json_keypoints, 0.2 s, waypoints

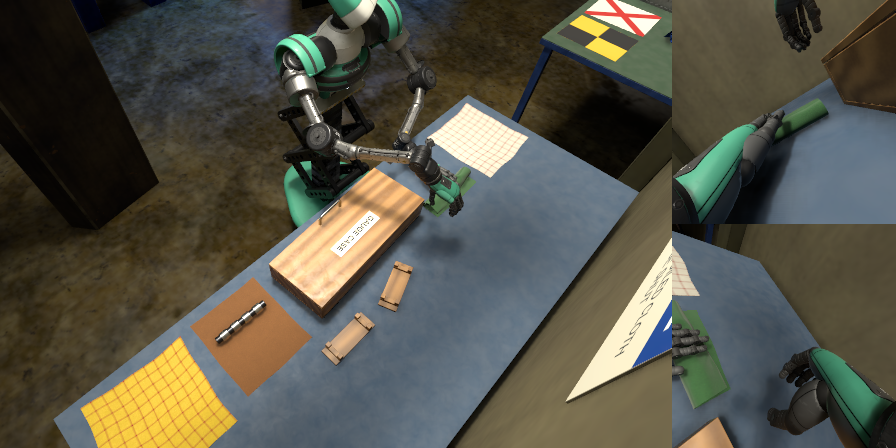R 699 -181 965, 0 0 -100, 87 50 0, 46, tips 15 17 125, 21 77 125, 4 78 126, -12 78 122, -27 80 109. L 581 -29 792, 55 -10 -83, -84 -7 -54, 30, tips 55 -104 75, 27 -144 97, 4 -154 102, -18 -145 97, -40 -124 83. Base. Camera 1041 -1036 2069, -39 41 -82, 70 71 2
{"right": {"points": [698.5, -181.5, 1085.4, 670.7, -197.9, 965.3, 727.6, -164.9, 965.6], "thumb": [15.0, 16.6, 124.8], "index": [21.0, 76.7, 125.5], "middle": [4.4, 77.9, 125.6], "ring": [-12.2, 78.0, 121.8], "little": [-27.4, 79.5, 109.5]}, "left": {"points": [515.3, -16.7, 891.6, 560.4, -30.6, 778.5, 602.0, -27.0, 805.6], "thumb": [55.4, -103.9, 74.7], "index": [26.5, -143.7, 96.9], "middle": [4.4, -153.6, 102.1], "ring": [-17.6, -145.0, 97.1], "little": [-40.3, -124.5, 83.0]}, "base": [0.0, 0.0, 0.000]}

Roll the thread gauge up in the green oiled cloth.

{"right": {"points": [699.0, -181.6, 1085.0, 670.8, -198.2, 964.8, 728.2, -164.9, 965.1], "thumb": [14.5, 15.8, 125.0], "index": [20.9, 76.9, 125.5], "middle": [4.4, 77.8, 125.7], "ring": [-12.1, 78.2, 121.8], "little": [-27.4, 79.7, 109.4]}, "left": {"points": [530.9, -15.9, 889.5, 575.1, -30.2, 776.0, 617.6, -26.5, 803.3], "thumb": [55.6, -103.7, 73.8], "index": [26.5, -142.9, 97.2], "middle": [4.5, -152.9, 102.7], "ring": [-17.6, -145.1, 97.1], "little": [-39.2, -122.4, 85.6]}, "base": [0.0, 0.6, 0.000]}
